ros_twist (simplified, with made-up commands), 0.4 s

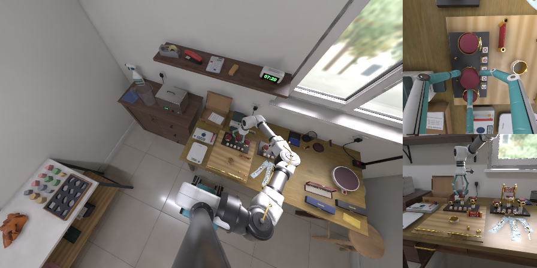R 614 -107 129, 0 0 -100, -86 51 0, 54, tips 0 -33 199, 29 17 199, -29 17 199. Base. Camera 34 17 1259, 39 17 -91, 38 -92 0

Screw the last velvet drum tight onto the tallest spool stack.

twist: {linear: {x: -0.001, y: -0.002, z: -0.001}, angular: {x: 0.00, y: 0.00, z: 2.07}}
gripper: {position: 0.055}
thumb: {thumb_x: 0.000, thumb_y: 0.000, thumb_z: 0.000}
index: {index_x: 0.000, index_y: 0.000, index_z: 0.000}
middle: {middle_x: 0.000, middle_y: 0.000, middle_z: 0.000}
cmd_vel: {linear: {x: 0.000, y: 0.000}, angular: {z: 0.000}}
